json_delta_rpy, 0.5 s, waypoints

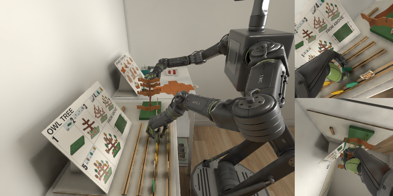R 567 -121 208, 41 82 40, -5 46 -89, 0, tips 32 78 95, 29 109 121, 6 40 64, -10 38 58, -22 37 55. L 443 267 53, 6 0 -100, -100 -7 -6, 20, tips 15 -29 124, 23 -64 126, 6 -64 125, -10 -40 66, -21 -39 60. Base. Camera 339 877 554, 20 -87 -44, -98 -19 -7

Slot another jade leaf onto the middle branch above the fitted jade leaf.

{"right": {"position": {"x": -0.7, "y": 0.0, "z": -0.7}, "rotation": {"roll": 0.1, "pitch": 0.0, "yaw": 0.0}, "thumb": {"thumb_x": 0.3, "thumb_y": -0.2, "thumb_z": 0.3}, "index": {"index_x": 0.2, "index_y": -0.1, "index_z": 0.0}, "middle": {"middle_x": 0.0, "middle_y": 0.0, "middle_z": 0.6}, "ring": {"ring_x": 0.0, "ring_y": 0.1, "ring_z": -0.1}, "little": {"little_x": 0.2, "little_y": 0.0, "little_z": -0.1}}, "left": {"position": {"x": 0.0, "y": 0.0, "z": -4.0}, "rotation": {"roll": 0.2, "pitch": 0.3, "yaw": 0.0}, "grip": 0.11, "thumb": {"thumb_x": 0.0, "thumb_y": -4.0, "thumb_z": 1.0}, "index": {"index_x": 0.0, "index_y": 6.0, "index_z": 0.0}, "middle": {"middle_x": 0.0, "middle_y": 5.0, "middle_z": 0.0}, "ring": {"ring_x": 0.0, "ring_y": -0.1, "ring_z": -0.6}, "little": {"little_x": 0.3, "little_y": 0.1, "little_z": 0.0}}, "base": {"forward": -0.6, "left": 0.1, "turn_left": 0.0}}
